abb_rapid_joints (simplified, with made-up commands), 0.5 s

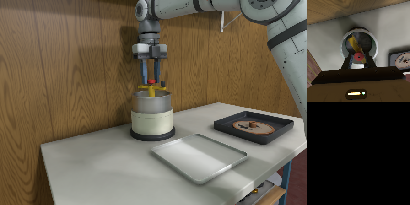R joints 5 21 68 0 92 -169, 601 -51 194, -1 0 -100, -29 -96 0, 38. Torso joints 240. Camera 136 413 262, 68 -70 -22, -72 -69 -3
MoveAbsJ [5.4,20.6,68.1,0.0,91.9,-168.6], v10, fine, tool0;
g_MoveTo 38.0;
Set_torso [240.3];

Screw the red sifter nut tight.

MoveAbsJ [5.4,20.8,67.9,-0.3,92.1,-125.4], v10, fine, tool0;
g_MoveTo 23.0;
